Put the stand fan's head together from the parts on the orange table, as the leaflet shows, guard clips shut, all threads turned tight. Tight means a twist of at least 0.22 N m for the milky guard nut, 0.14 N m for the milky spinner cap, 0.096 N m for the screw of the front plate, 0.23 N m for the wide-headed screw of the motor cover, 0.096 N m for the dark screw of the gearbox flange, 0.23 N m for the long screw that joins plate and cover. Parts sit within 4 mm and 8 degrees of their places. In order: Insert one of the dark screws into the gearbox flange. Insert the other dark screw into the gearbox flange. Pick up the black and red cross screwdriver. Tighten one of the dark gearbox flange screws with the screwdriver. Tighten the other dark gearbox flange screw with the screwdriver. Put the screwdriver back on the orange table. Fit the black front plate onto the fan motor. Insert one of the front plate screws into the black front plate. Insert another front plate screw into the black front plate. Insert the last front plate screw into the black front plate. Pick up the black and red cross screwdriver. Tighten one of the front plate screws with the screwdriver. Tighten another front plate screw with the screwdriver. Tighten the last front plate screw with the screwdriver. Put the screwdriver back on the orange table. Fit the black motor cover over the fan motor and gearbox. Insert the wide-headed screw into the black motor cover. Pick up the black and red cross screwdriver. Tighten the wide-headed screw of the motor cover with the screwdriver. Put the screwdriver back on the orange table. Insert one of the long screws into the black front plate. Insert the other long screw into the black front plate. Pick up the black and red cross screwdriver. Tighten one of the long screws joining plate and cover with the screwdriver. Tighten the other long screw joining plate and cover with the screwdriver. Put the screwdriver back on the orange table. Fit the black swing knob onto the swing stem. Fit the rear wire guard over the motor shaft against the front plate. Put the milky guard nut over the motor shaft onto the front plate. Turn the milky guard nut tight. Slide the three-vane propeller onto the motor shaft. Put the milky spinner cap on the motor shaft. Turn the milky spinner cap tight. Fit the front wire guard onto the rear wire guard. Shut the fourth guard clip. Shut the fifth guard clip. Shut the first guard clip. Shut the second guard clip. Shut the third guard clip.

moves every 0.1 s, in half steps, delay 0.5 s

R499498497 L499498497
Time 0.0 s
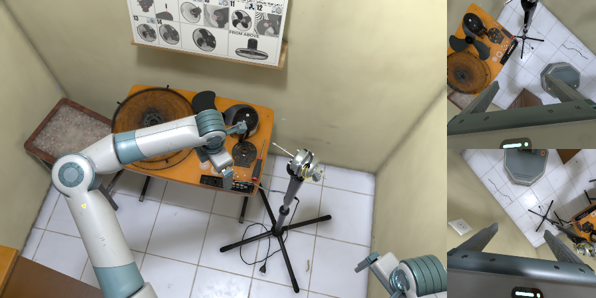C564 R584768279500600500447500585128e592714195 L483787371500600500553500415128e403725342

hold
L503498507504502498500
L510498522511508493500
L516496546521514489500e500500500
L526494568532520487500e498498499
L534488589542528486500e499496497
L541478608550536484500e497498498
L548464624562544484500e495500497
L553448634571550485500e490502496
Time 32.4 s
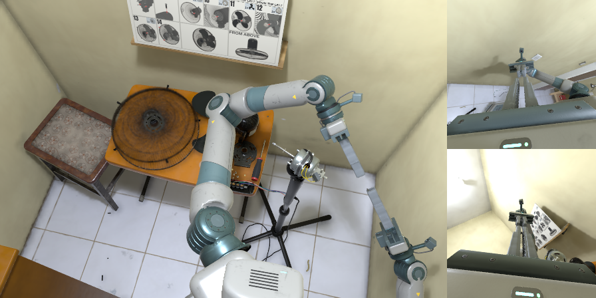C564 R594778351455451574520575562006e617844222 L587773360545550426480425437013e489789423

R486550548473478502500e522472537
R481574564461468502500e526464556
R478594573452462498500e528456569
R477610575447460495500e526452580
R478616569444460491500e520454585
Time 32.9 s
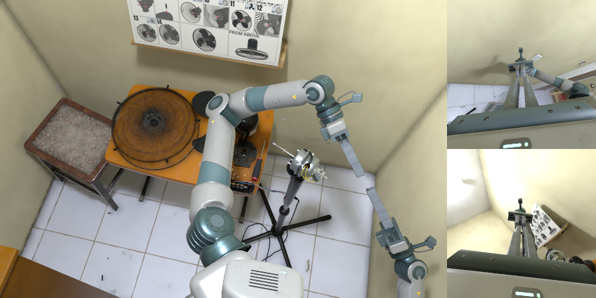C564 R594780352453453575519577561006e618843223 L587773360545550426480425437013e489789423

R481616557447464490500e514458584
R485608543451468488500e506462577
R490596531460474489500e501468567
R495576520469482490500e498476556
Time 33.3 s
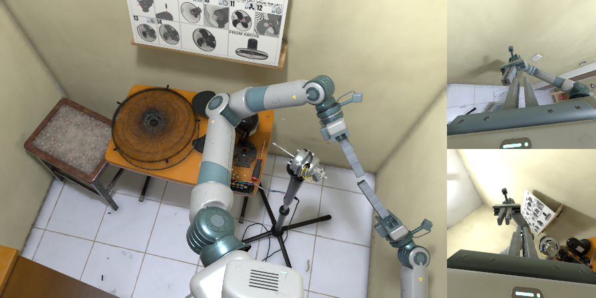C564 R591793364439469573508589545006e621838233 L587773360545550426480425437013e489789423

R497554512479488492500e497484538
R498528503487494494500e498490522
Re499494513
R499502497
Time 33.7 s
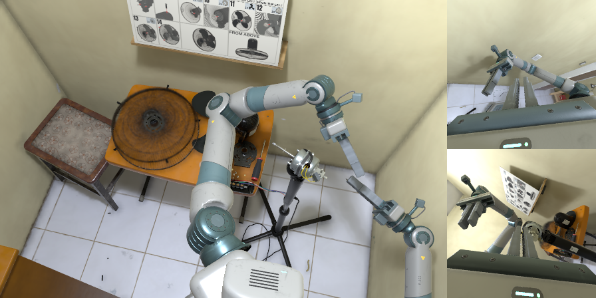C564 R588811372425491565506598521006e623832245 L587773360545550426480425437013e489789423

hold
hold
hold
R478498512
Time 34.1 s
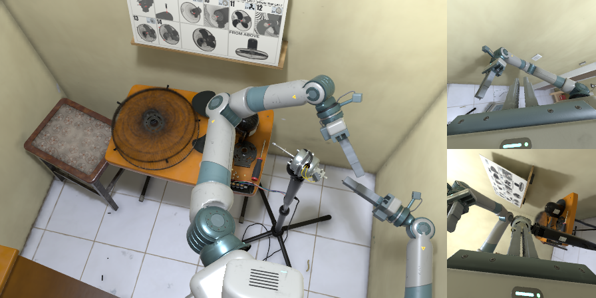C564 R588818374421500562509599512006e622830249 L587773360545550426480425437013e489789423

R464496524
R462496523
R477496514
hold
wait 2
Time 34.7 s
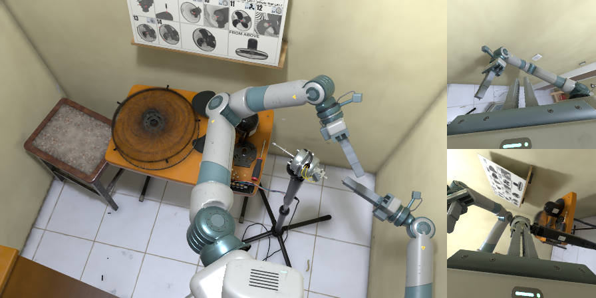C564 R587818375421500562509599512006e622830251 L587773360545550426480425437013e489789423

hold
R484496507
R472494515
R459492524
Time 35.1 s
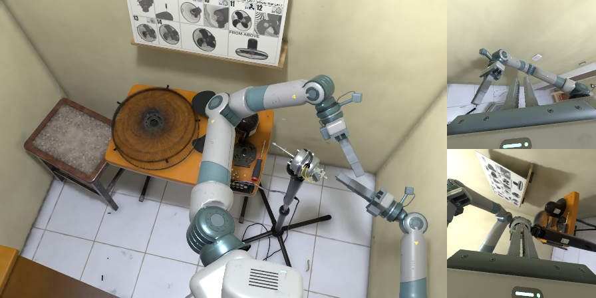C564 R583818378421500562509599512006e621830253 L587773360545550426480425437013e489789423

R455494531502500501500
R451496533
R454496532
R467496522
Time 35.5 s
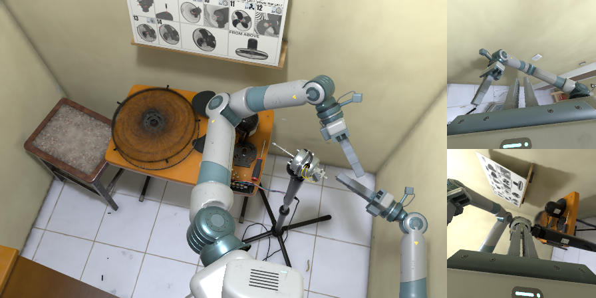C564 R582818378421500562509599512006e620830254 L587773360545550426480425437013e489789423

R479496511
R492498502
R497498498
hold
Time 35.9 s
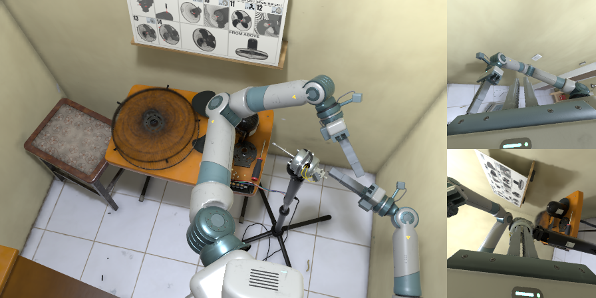C564 R575817383421500561509599512006e617831259 L587773360545550426480425437013e489789423

hold
R497498498
R496498500
hold
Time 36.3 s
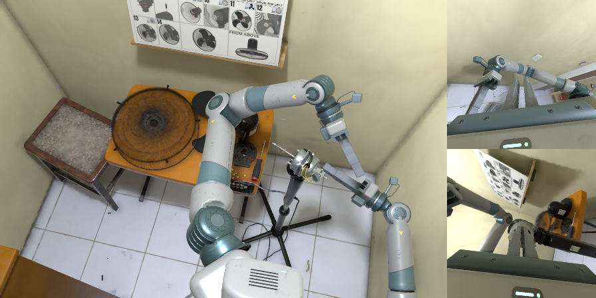C564 R572817386421499562509599512006e616831260 L587773360545550426480425437013e489789423

hold
hold
R496496500
R494496501
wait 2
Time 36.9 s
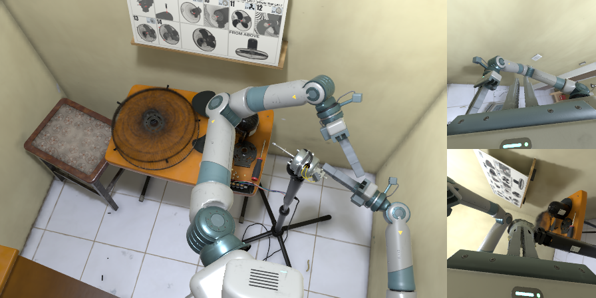C564 R572817386421499562509599512006e616831260 L587773360545550426480425437013e489789423

hold
hold
hold
hold
R498496496
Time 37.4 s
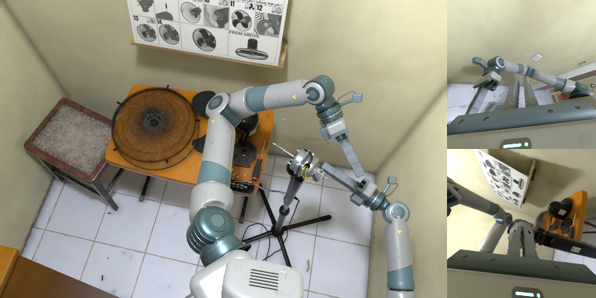C564 R571817387421499562509599512006e616831261 L587773360545550426480425437013e489789423

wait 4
R498498499
hold
hold
hold
R496498500
R493498500
R492498502
R491498504
hold
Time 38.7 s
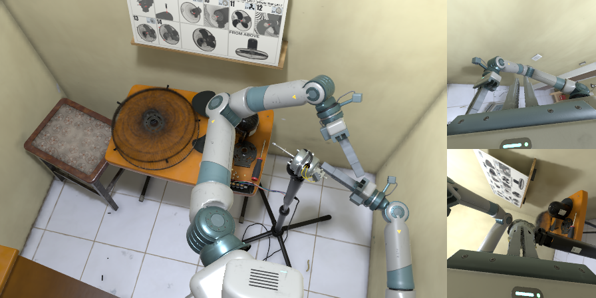C564 R571817387421499562509599512006e616831261 L587773360545550426480425437013e489789423

hold
hold
hold
R498498496
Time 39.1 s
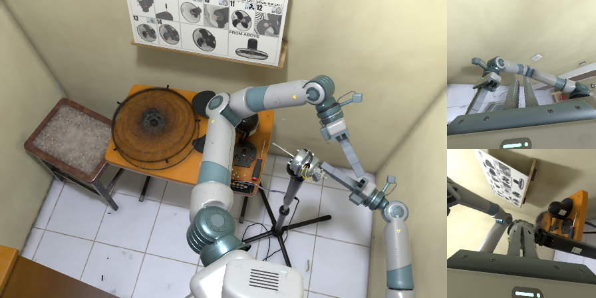C564 R570817387421499562509599512006e616831261 L587773359545550426480425437013e489789423

R503498495
R504498493
hold
hold
hold
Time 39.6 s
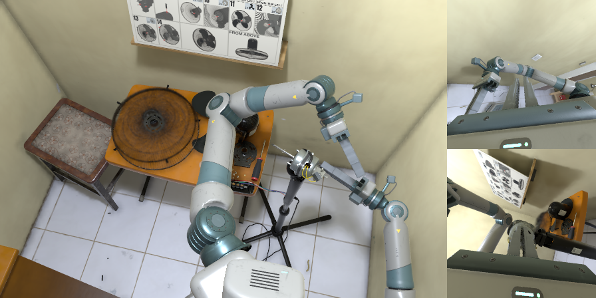C564 R571817388421499562509599512006e615831262 L587773359545550426480425437013e489789423

hold
hold
R498498499
R497498501
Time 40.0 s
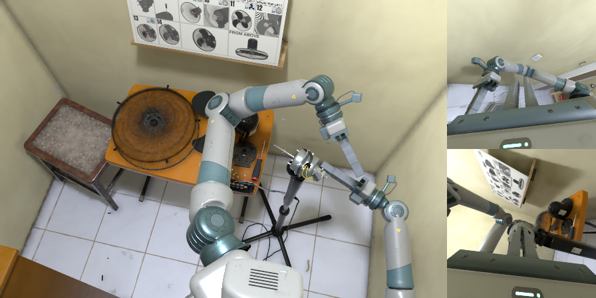C564 R571817387421499562509599512006e616831261 L587773360545550426480425437013e489789423

hold
hold
hold
hold
R499498497
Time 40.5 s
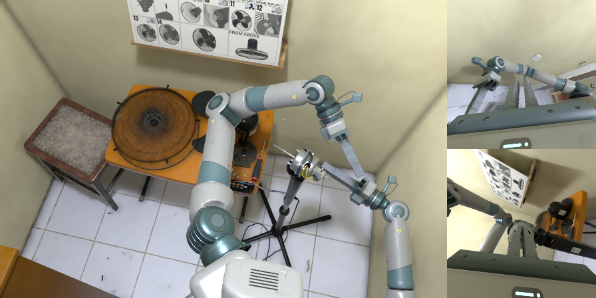C564 R571817387421499562509599512006e616831262 L587773360545550426480425437013e489789423

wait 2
R498498499
R494498501
R493498503
R492498502
hold
R496500500
hold
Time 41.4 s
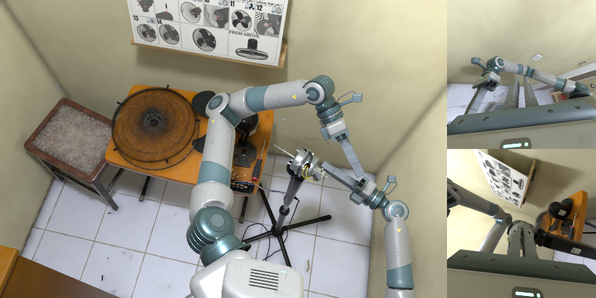C564 R571817388421499562509599512006e615831262 L587773360545550426480425437013e489789423

hold
R497500498498500499510
R497500498498500499507
hold
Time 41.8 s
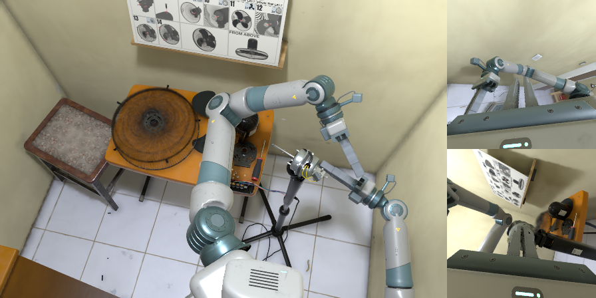C564 R570817388421499562509599512006e615831262 L587773359545550426480425437013e489789423

hold
hold
R499498497
hold
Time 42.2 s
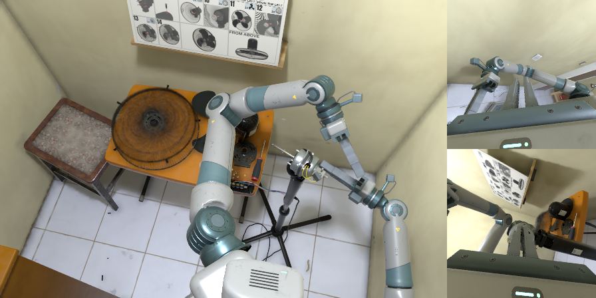C564 R570817388421499562508599512006e615830263 L587773360545550426480425437013e489789423

hold
hold
hold
hold
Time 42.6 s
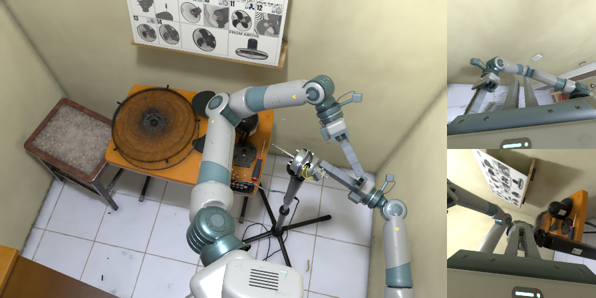C564 R570817389421500562509599511013e615830263 L587773360545550426480425437013e489789423

R524498477
R550498458
R573498440
R575498436
R557498451
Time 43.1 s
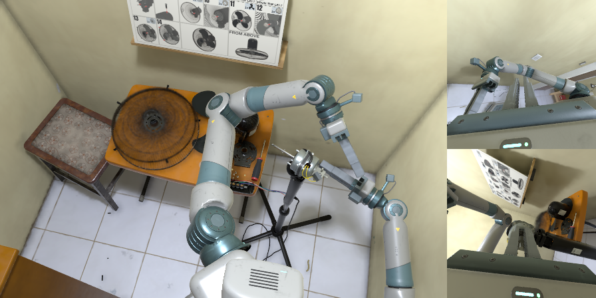C564 R570817388421500562509599511013e615830262 L587773360545550426480425437013e489789423

hold
hold
hold
hold
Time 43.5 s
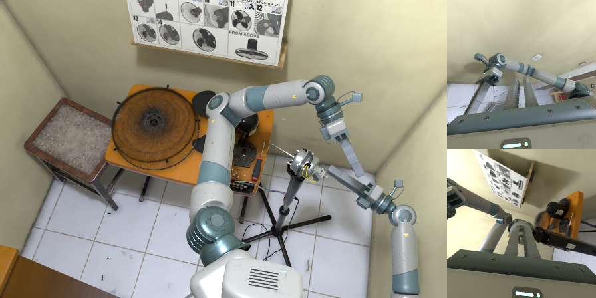C564 R579817381421500562509599511013e619830256 L587773360545550426480425437013e489789423

hold
L496532540502484520500
L490564584503468540500e458478507
L484590620503454556500e448472508
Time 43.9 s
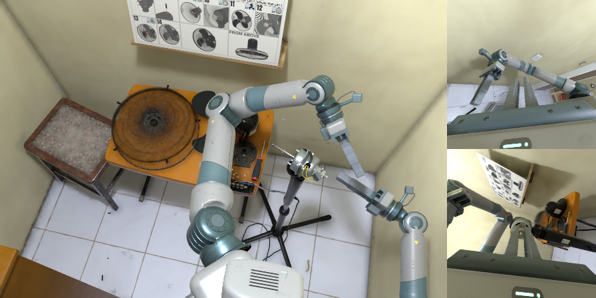C564 R583817378421500562509599511013e621830253 L587773360545550426480425437013e489789423

L478600633503448563500e446472507
L476604636503444563500
L472606636503442563500
L468608634504440561500
L463610630503438559500
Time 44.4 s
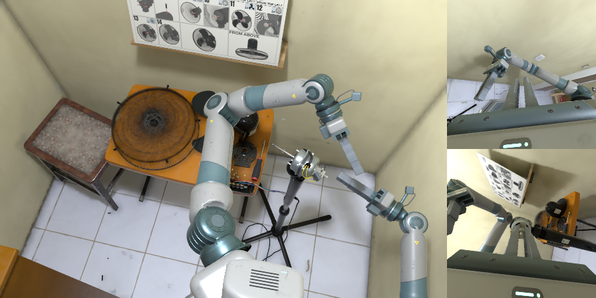C564 R583817378421500562509599512013e621830253 L587778367546556431495424435013e484786424

L460614628504438557500
L458614624506436555500
L453616621507436554500
L449618619508434555500
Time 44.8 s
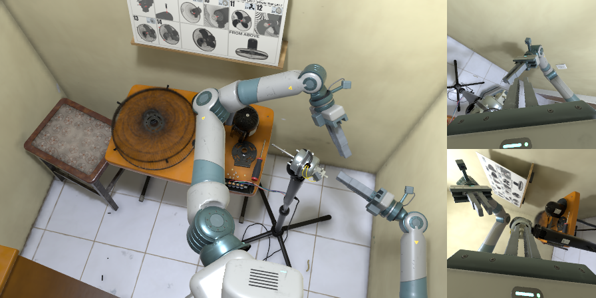C564 R583817378421500562509599511013e621830253 L583797391542573446544432442013e477783424

L446618617510432551500
L445618614511432550500
L442618612514430546500
L440618611516430546500
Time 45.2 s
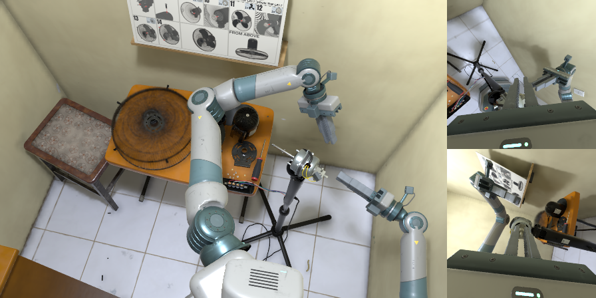C564 R583817378421500562509599511013e621830253 L577813409534584459576449459013e474783424

L437618609518430542500
L435618608521430542500
L433618607525430539500
L433618604526430538500
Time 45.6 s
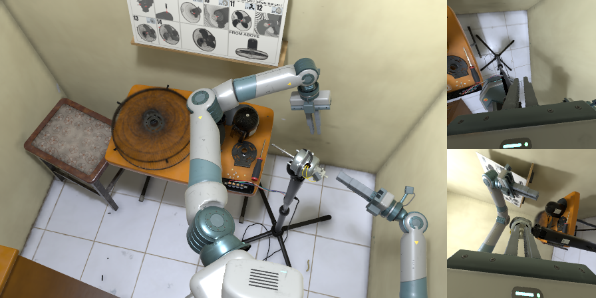C564 R583817378421500562509599511013e621830253 L569832428522594473596475489013e474784424

L431616603530430535500
L428616604534432533500
L427614603539434532500
L426614600541436528500
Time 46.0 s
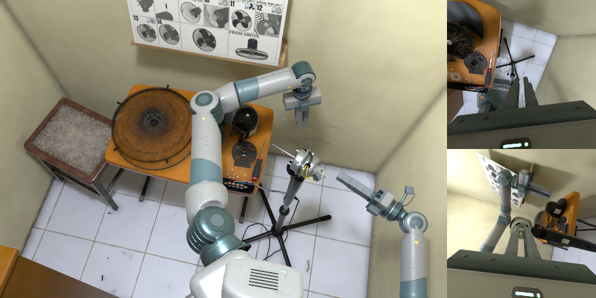C564 R583817378421500562509599511013e621830253 L560851446506599487597497526013e476788423

L429606595539444524500
L435598589535456519500
L446584579526472511500
L458570568
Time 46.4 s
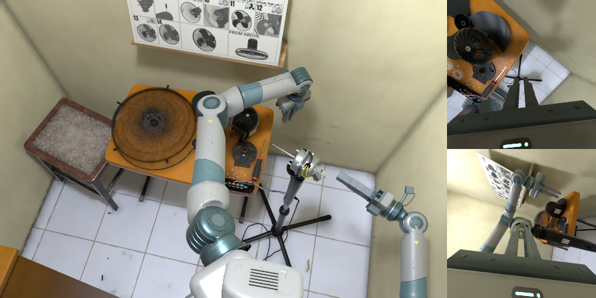C564 R583817378421500562509599511013e621830253 L549870463489599501579508561013e482793422

L474544545508494503500
hold
L496508507
hold
